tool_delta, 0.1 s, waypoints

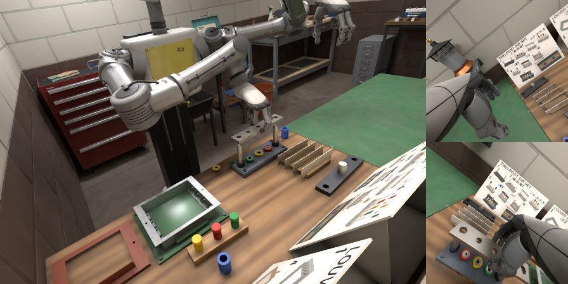R 104 388 692, 0 100 0, 58 0 -81, 34, tips 14 25 134, 27 75 136, 7 75 135, -11 47 60. L 358 171 815, 0 100 0, -59 0 81, 66, tips 12 -10 134, 25 -92 136, 6 -92 136, -11 -44 71. Base. Camera 534, -7 53 85, 99 13 0

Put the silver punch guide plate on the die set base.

R500501505500500499486t502536487i497480494m498482493r500500500 L500500500500500500500t500500500i500500500m500500500r500500500 B500500500
